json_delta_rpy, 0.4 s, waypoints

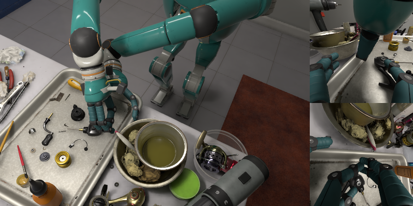R 777 9 797, 36 45 -82, 90 8 44, 0, tips 0 -2 141, 12 3 145, -12 1 144. L 731 -3 782, 80 55 -23, 53 -83 -15, 108, tips 0 64 146, 12 -62 147, -12 -62 147. Camera 1026 223 1375, -55 -20 -81, -46 88 9

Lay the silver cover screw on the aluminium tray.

{"right": {"position": {"x": 2.2, "y": -4.2, "z": 3.2}, "rotation": {"roll": -7.1, "pitch": -1.8, "yaw": -1.7}, "thumb": {"thumb_x": 0.0, "thumb_y": -6.9, "thumb_z": 2.1}, "index": {"index_x": 0.0, "index_y": 2.0, "index_z": 1.0}, "middle": {"middle_x": 0.0, "middle_y": 7.7, "middle_z": 2.7}}, "left": {"position": {"x": 0.0, "y": 1.3, "z": -2.9}, "rotation": {"roll": 0.5, "pitch": 0.6, "yaw": 0.2}, "grip": 0.85, "thumb": {"thumb_x": 0.0, "thumb_y": -1.5, "thumb_z": 1.0}, "index": {"index_x": 0.0, "index_y": -0.4, "index_z": -0.1}, "middle": {"middle_x": 0.0, "middle_y": -0.4, "middle_z": -0.1}}}
